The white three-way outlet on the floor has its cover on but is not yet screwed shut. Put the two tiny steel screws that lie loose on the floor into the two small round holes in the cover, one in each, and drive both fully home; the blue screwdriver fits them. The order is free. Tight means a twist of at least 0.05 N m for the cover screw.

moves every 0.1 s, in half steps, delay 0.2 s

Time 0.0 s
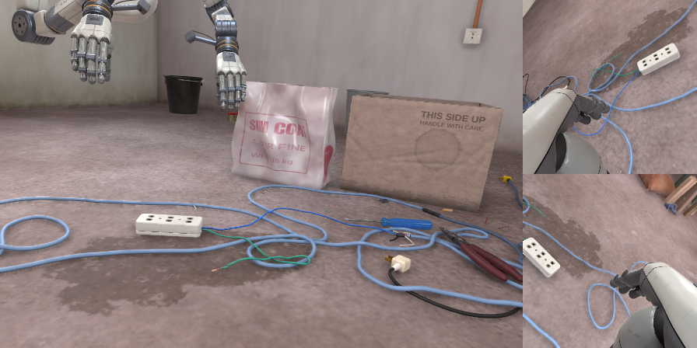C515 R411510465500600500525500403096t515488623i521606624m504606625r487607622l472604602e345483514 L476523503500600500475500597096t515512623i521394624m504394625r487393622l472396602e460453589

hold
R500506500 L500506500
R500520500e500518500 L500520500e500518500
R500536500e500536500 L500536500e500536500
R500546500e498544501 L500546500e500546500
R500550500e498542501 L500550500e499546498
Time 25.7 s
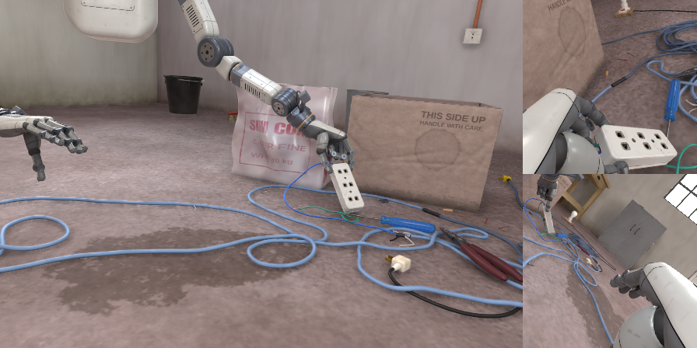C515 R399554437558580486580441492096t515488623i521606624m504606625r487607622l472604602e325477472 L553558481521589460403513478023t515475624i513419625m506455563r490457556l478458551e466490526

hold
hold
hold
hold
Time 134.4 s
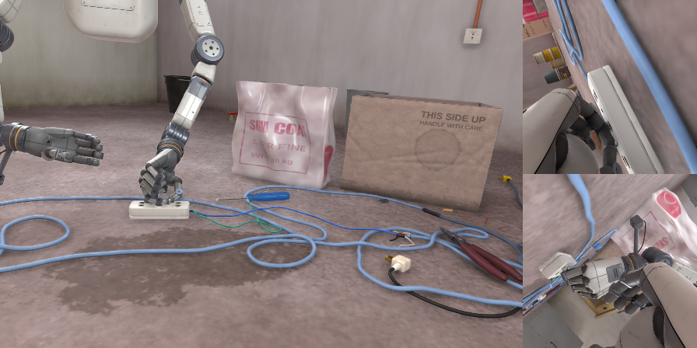C515 R406554446584498446553528580050t515514624i521579625m504579625r488580622l473582609e335489483 L454576443560546435578486561000t517463606i519449607m507456564r490458557l478459552e461491522

L501494502
L500494500
L500494500
hold
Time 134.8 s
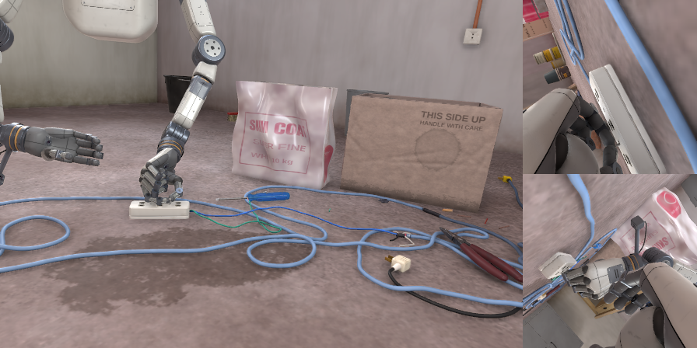C515 R406554446584498446553528580050t515514624i521579625m504579625r488580622l473582609e335489483 L454575443560546435578486561000t517463606i519449607m507456564r490458557l478459552e462491522

hold
hold
L495480521502498504500e531490524
L491460542507496508500e556482547
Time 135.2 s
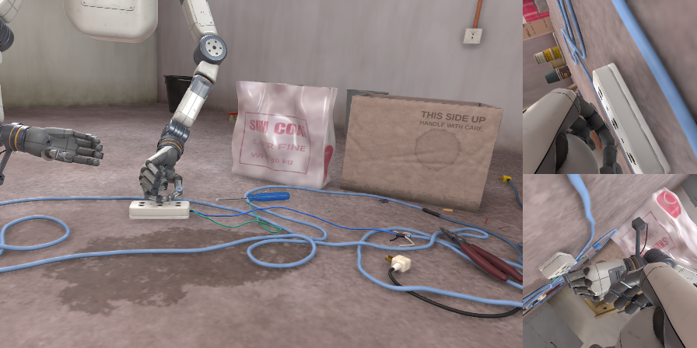C515 R406554446584498446553528580050t515514624i521579625m504579625r488580622l473582609e335489483 L454574443560546435578486562000t517463606i519449607m507456564r490458557l478459552e462491523

L489472551515492519500
L489496551525488532500
L491510550528486539500
L492512548528484539500
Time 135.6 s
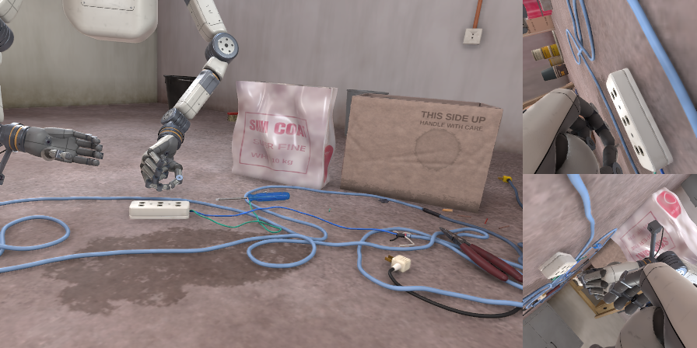C515 R405554446584498445553528580050t515514624i521579625m504579625r488580622l473582609e335489483 L453569451558554440576488563000t517463606i519449607m507456564r490458557l478459552e471488530

L492514548528484539500
L492516548528484539500
L495516549528484539500
L495516549529484541500
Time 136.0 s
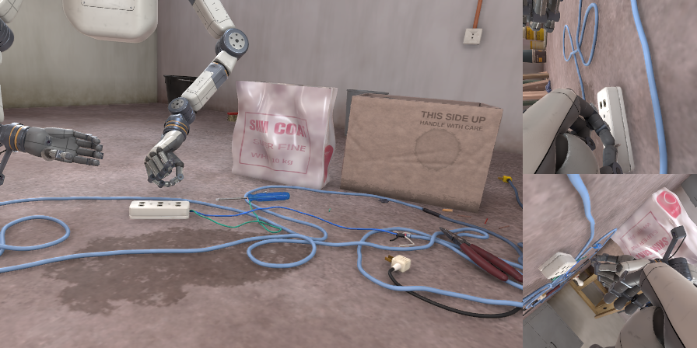C515 R406554446584498446553528580050t515514624i521579625m504579625r488580622l473582609e335489483 L450573462544580460571496570000t517463606i519449607m507456564r490458557l478459552e477484535

L495516549531484540500
L497518548530484538500
L498522542526486534500
L497524536521488530500
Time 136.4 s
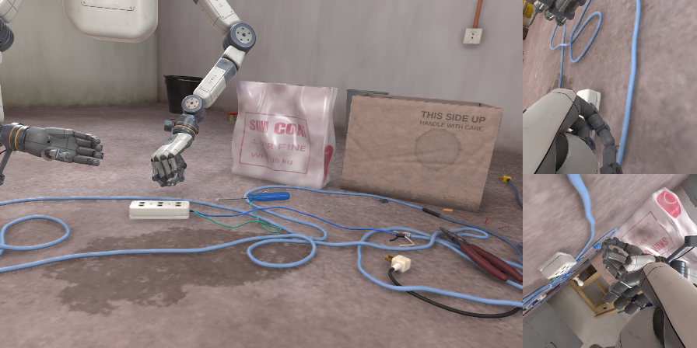C515 R406554446584498446553528580050t515514624i521579625m504579625r488580622l473582609e335489483 L448577474520596483563500578000t517463606i519449607m507456564r490458557l478459552e482480535

L498524522514492517500
L499522507506496506500
L498520501501500502500
L500518500
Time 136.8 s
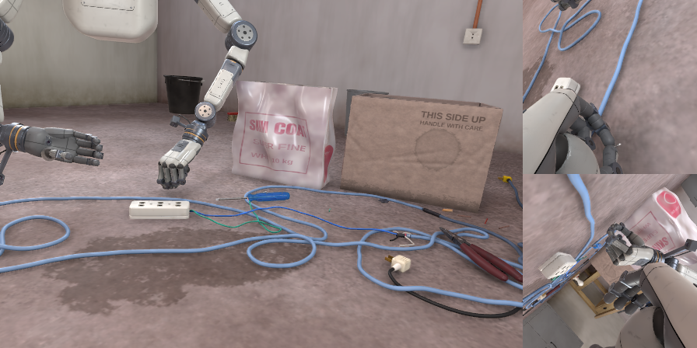C515 R406554446584498446553528580050t515514624i521579625m504579625r488580622l473582609e335489483 L447582482501600500556500583000t517463606i519449607m507456564r490458557l478459552e483479533

L500510500
hold
hold
L500502500
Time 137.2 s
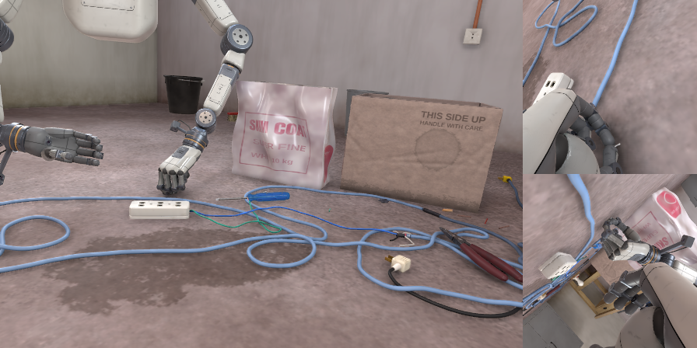C515 R406554446584498446553528580050t515514624i521579625m504579625r488580622l473582609e335489483 L446585482500600500556500583000t517463606i519449607m507456564r490458557l478459552e480482533

hold
hold
Lt500498500i501502499
Lt500500501i500501500
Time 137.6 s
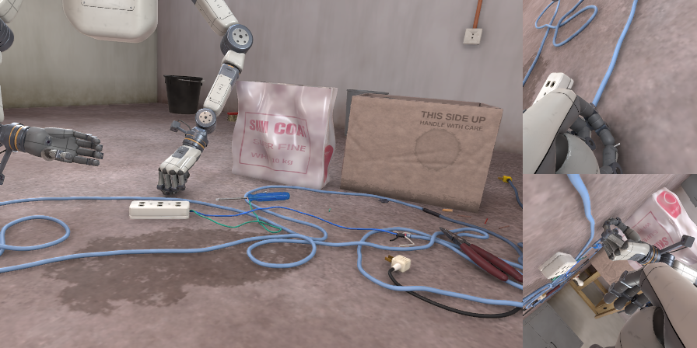C515 R406554446584498446553528580050t515514624i521579625m504579625r488580622l473582609e335489483 L446585482500600500556500583000t517462606i519449607m507456564r490458557l478459552e480482533

Lt500502500i500498500
Lt500505501i499495500
Lt500509500i498488500m500500502r500500502l500500502
Lt500510501i498487501m500501506l500502504
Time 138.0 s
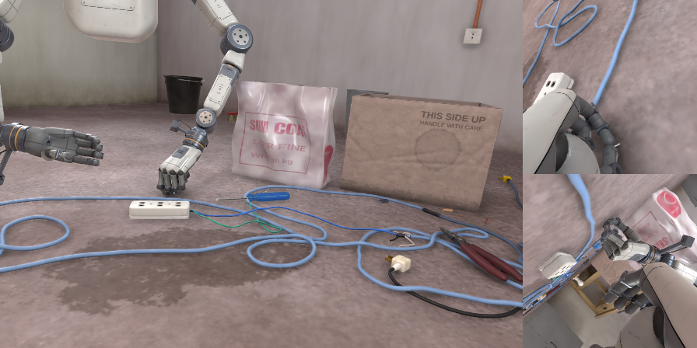C515 R406554446584498446553528580050t515514624i521579625m504579625r488580622l473582609e335489483 L446585482500600500556500583000t517463606i519449607m507456564r490458557l478459552e480482533

Lt500509501i498488501m500500506r500502506l500501503
Lt501507501i499492501m500500506r500501504l501502505
Lt500501500i500499500m499500505r500501506l501501504
Lt501495499i501505499m500500502r500500502l501500502
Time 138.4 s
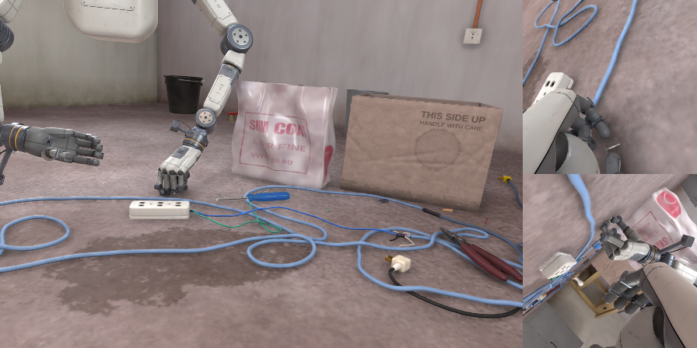C515 R406554446584498446553528580050t515514624i521579625m504579625r488580622l473582609e335489483 L446585482500600500556500583010t517472606i518437607m507456569r490458560l478460555e480482533

Lt500494499i501507499m500500497r500500498l500499498
Lm500500497
Lm500500497
Lt500499500m500500497r500500497l500500498
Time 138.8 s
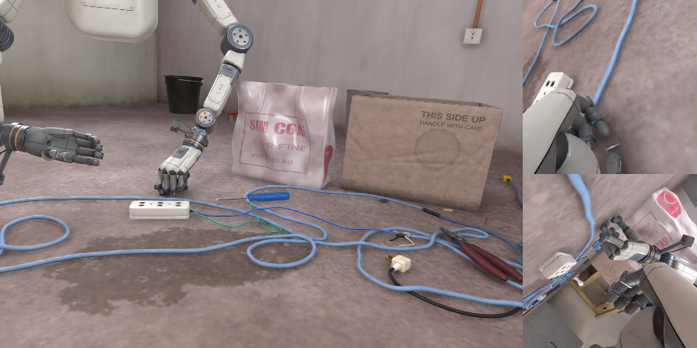C515 R406554446584498446553528580050t515514624i521579625m504579625r488580622l473582609e335489483 L447585482500600500556500583008t518470606i518438606m507456572r490459564l479460558e480482533

Lt500499499m500500497l500499498
Lt500498500m500500497r499500497l500499498
Lt500501501i499497502m500500503r500500504l500501502
Lm500500507l500501503
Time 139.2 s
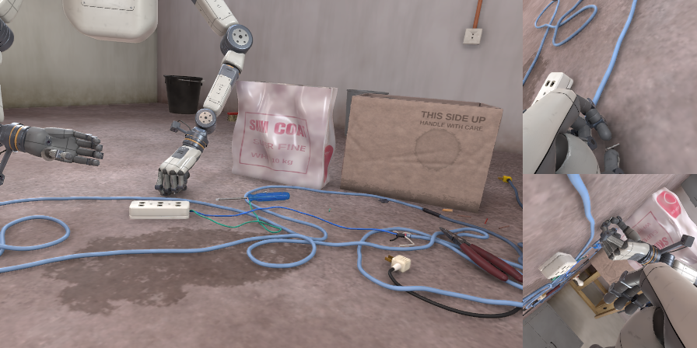C515 R406554446584498446553528580050t515514624i521579625m504579625r488580622l473582609e335489483 L446585482500600500556500583004t518468605i519441606m506456568r491459560l478460555e480482533

Li499496502m500500503
Lm500500502r500500502l500500502
Li499497501m500500502r499500502
L502498499500506500500i499497501l501500502
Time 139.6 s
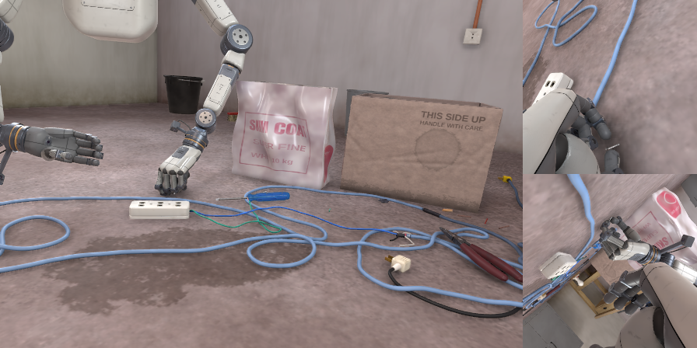C515 R406554446584498446553528580050t515514624i521579625m504579625r488580622l473582609e335489483 L446585482500600500556500583005t518468606i518439607m507456571r491459564l478460557e480482533

L504494498500518500500r500500502
L506496494500522500500i500499501
L506504490500516500500i500501500l500501501
L502508492500508500500
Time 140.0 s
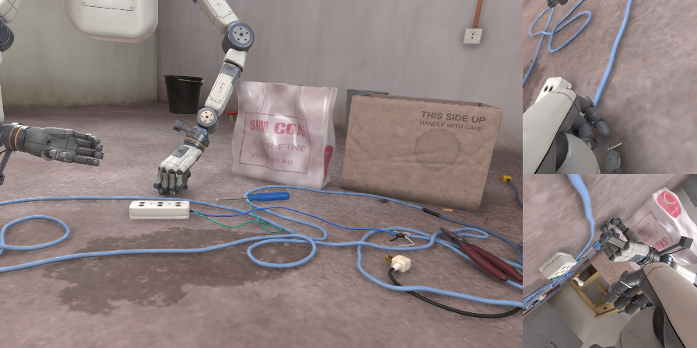C515 R406554446584498446553528580050t515514624i521579625m504579625r488580622l473582609e335489483 L447584482500600500563500578007t518468606i518436608m507457574r490459566l479460559e481481531

hold
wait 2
Lt500495500i500504500
L502502499502500499500
hold
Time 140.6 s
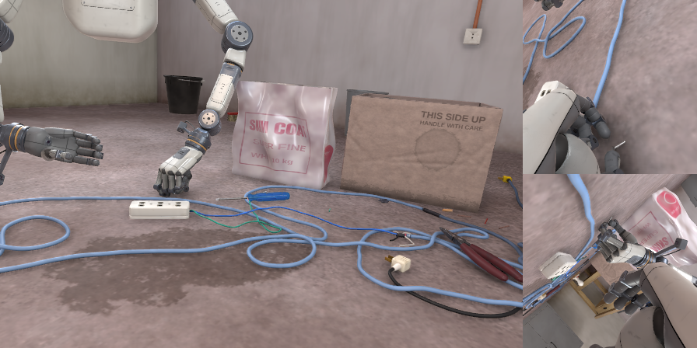C515 R406554446584498446553528580050t515514624i521579625m504579625r488580622l473582609e335489483 L447585480500600500567500574007t518469606i518438607m507457574r490460566l478461560e480480528

Li500504501
Li500504501
Lt500504500i501504500
Li501505500
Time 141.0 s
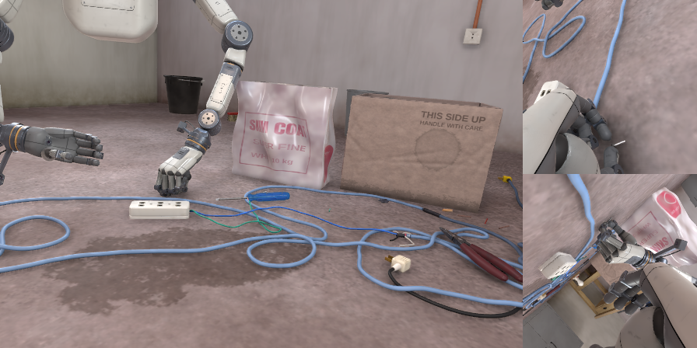C515 R406554446584498446553528580050t515514624i521579625m504579625r488580622l473582609e335489483 L447585480500600500567500574000t518464606i518441607m507457574r490460566l478461560e481480527

Li501505500
Li500505500
Lt500498499i500501499r500500499l500500499
Lt500495498i500502498m500500497r500500497l501500497
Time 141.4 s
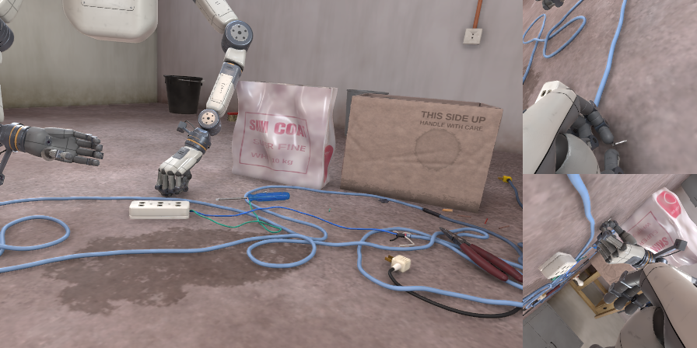C515 R406554446584498446553528580050t515514624i521579625m504579625r488580622l473582609e335489483 L447585480500600500567500574001t518467606i519446608m507457574r490460566l478461560e481480527

L502504504t500495499
Lm500500497r500500497l501499497
Lt500498500i500502500m500500497r500500497l501500497
Lm500500497
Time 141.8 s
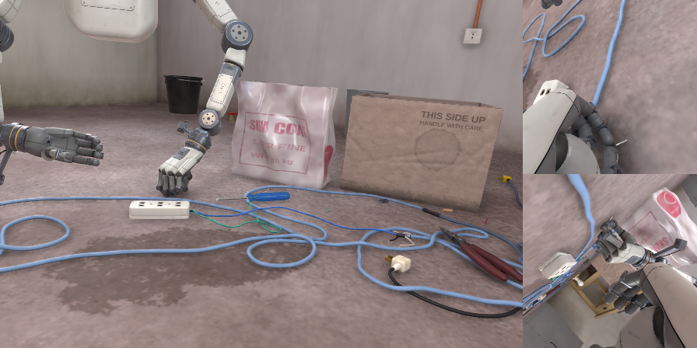C515 R406554446584498446553528580050t515514624i521579625m504579625r488580622l473582609e335489483 L447585480500600501567500574000t518464605i519448606m507456571r490460564l479461558e480480527

Lt500498499m500500497r500500497l500500498
Lt500497499i500502500m500500497r500500497l500499498
Lm500500497
Lt501497499r499499498
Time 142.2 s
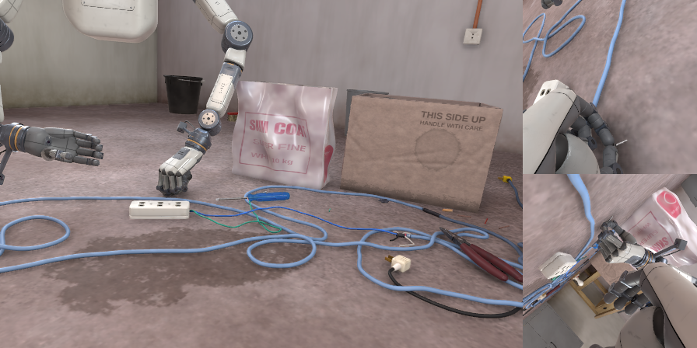C515 R406554446584498446553528580050t515514624i521579625m504579625r488580622l473582609e335489483 L447585480500600501567500574000t517463605i519449606m507456568r491460561l479461555e480480527

Li501502499m500499498l500499499
hold
Lr500499499l500499499
Li500502500r500499499
